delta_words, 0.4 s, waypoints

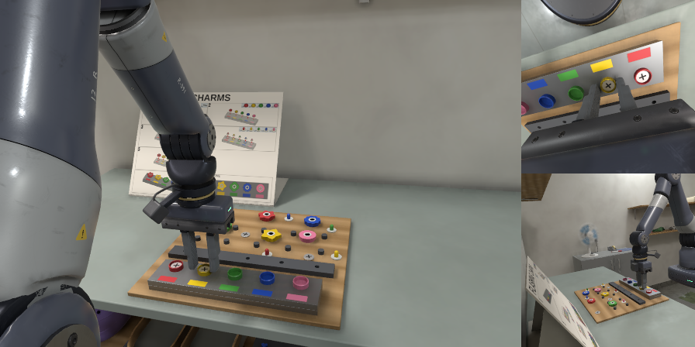R -116 367 540, 0 100 0, -97 0 26, 29. Base. Camera 417, -2 36 93, 100 5 0

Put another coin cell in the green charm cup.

R right 1 up 17 away 26 tipaway 0 B500500500
